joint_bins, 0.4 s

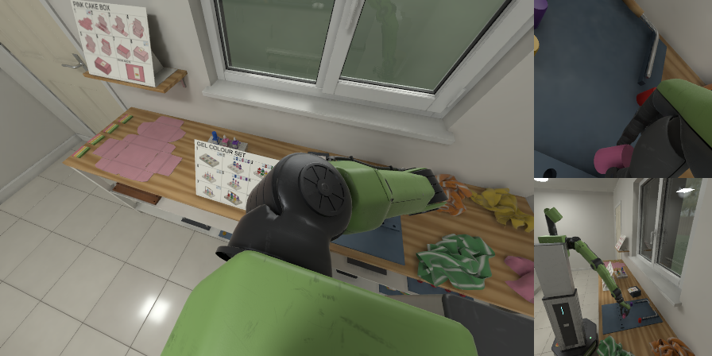R joints -65 33 36 6 123, -352 -549 814, -21 22 -95, -20 -96 -18, 10, tips 15 29 124, 16 64 125, 7 44 64, -10 42 56. Torso joints 841. Base. Head -72 56. Camera 72 -68 1585, 17 -53 -83, -95 -31 0

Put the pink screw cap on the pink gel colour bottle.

132 150 104 195 88 0 128 128 128 128 128 128 128 129 128 128 129 127 128 128 128 128 128 128
